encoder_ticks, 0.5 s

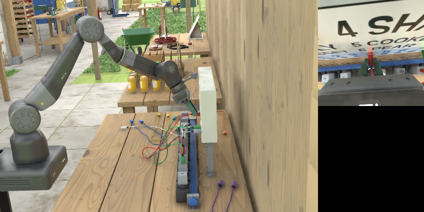R joints -26 51 69 -22 36 42, 734 208 199, 49 -1 -87, -1 -100 1, 15. Torso joints 503. Base. Camera 742 -1509 794, -9 95 -31, 100 7 -7
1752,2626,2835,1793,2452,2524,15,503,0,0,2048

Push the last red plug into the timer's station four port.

1750,2614,2865,1766,2423,2553,0,503,1,0,2047
